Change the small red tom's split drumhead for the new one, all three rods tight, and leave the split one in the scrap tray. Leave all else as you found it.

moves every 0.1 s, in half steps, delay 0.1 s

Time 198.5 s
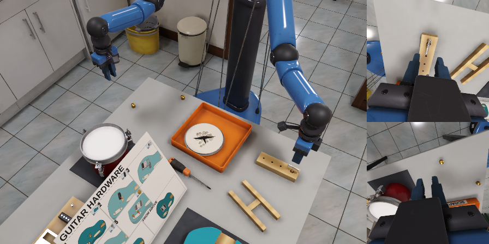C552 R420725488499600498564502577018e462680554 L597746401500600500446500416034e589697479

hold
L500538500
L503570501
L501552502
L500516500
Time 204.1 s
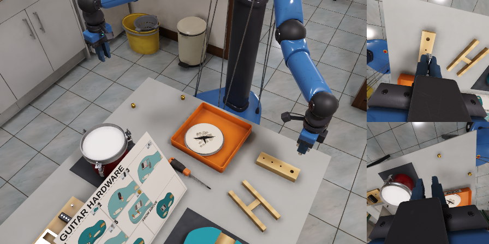C552 R420699487499600499564502577018e462653554 L597733400500600500446500416008e589671479

B501488507
B502481512
R494500506 B503474516
B504467520
B505460524
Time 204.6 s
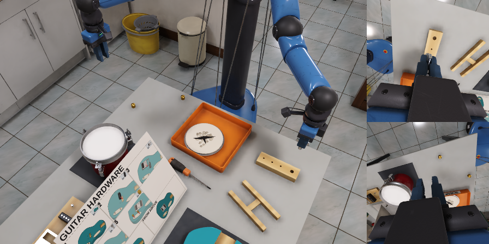C552 R416699487499600499560502580018e455654557 L598734409500600500451500413008e586671488

B506454528
B506449532
B507445535
B508440537
B509436539
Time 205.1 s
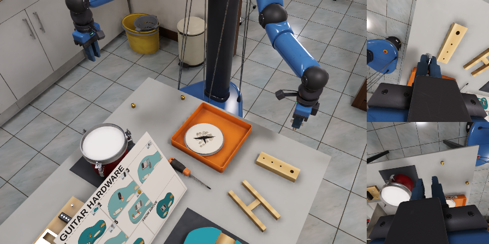C552 R406699487499600499548502588018e438654561 L597733435500600500463500407008e575671509

B510434541
B510432543
B510430544
B510430544
B510430543
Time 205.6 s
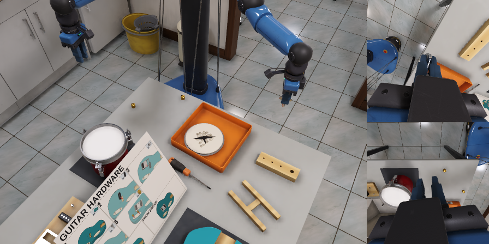C552 R395699485500600498534502594018e413654563 L592733463500600500478500403008e558671535

B509431542
B509433542
B509437540
B509440537
B508444535
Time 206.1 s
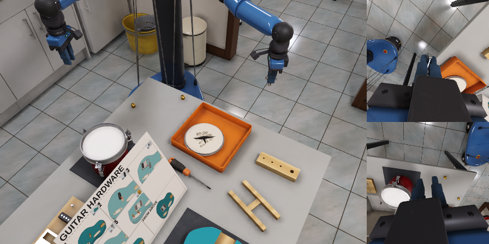C552 R383699482500600498518502598018e390653561 L581733492500600500494500400008e537671556

B507449532
B505454528
B505460525
B504467521
B503474516
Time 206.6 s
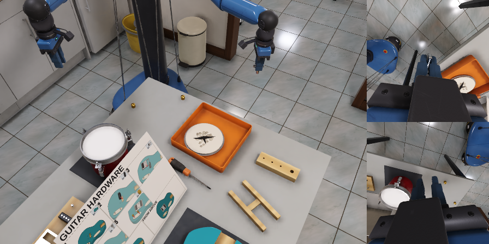C552 R377699478500600498508502600018e375653558 L572733508500600500504500400008e522671568

B502480512
B501488508
B500495503
B501498502
B504495504
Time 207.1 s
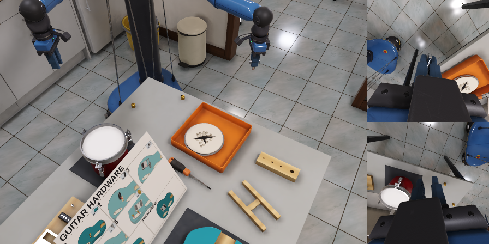C552 R377699477500600498506502600018e372653557 L571733511500600500506500400008e518671571

B506492506
B508488508
B511485511
B514481514
B515478516
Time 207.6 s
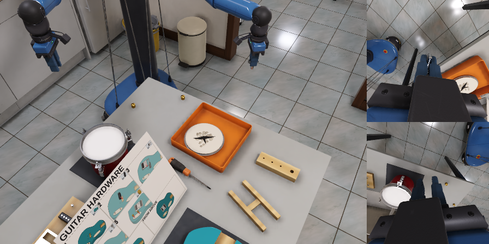C552 R375699471500600498502502600018e367654551 L568733513500600500510500401008e513671570

B517476519
B520473521
B522470523
B523468525
B525466527
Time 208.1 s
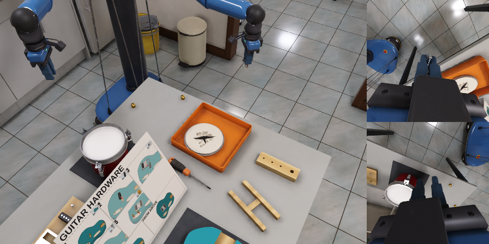C552 R373699458500600498493502600018e359654538 L562733517500600500519500402008e503671569

B527463528
B529461530
B530459532
B531458533
B532456533
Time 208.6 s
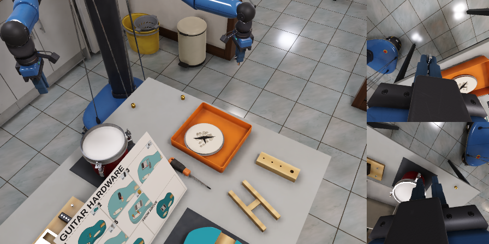C552 R372699441500600498482502598018e349654517 L553733520500600500530500404008e488671565

B533456534
B534455535
B534454536
B535453536
B534454536
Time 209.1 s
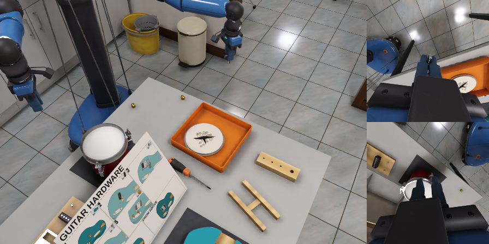C552 R374699418501600499468502595018e340653493 L541733523500600500543500410008e471671559

B534454536
B534454536
B534455534
B533456534
B532457534
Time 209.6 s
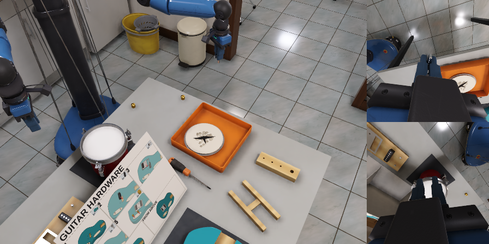C552 R378699400501600499457502590018e335653467 L531733524500600500554500416008e456671550

B531459533
B529460531
B528461529
B526464528
B525466526
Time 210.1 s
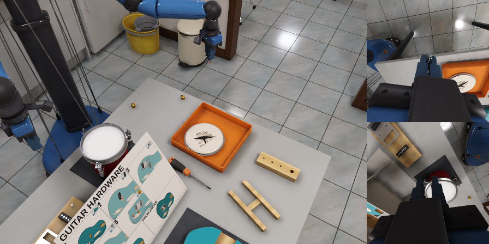C552 R384699382501600499446501584018e333653445 L521733525500600500564500423008e444671542

B523468524
B521471522
B519474521
B517476518
B515480516
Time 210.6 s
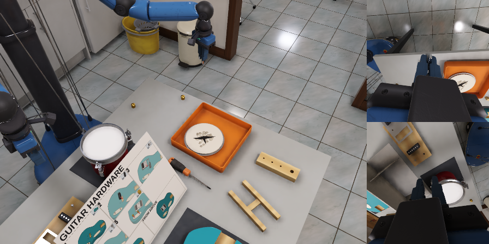C552 R389699371501600499440501580018e334653429 L515733524500600500570500428008e436671534

B512483513
B510486511
B508489508
B505493505
B502496503
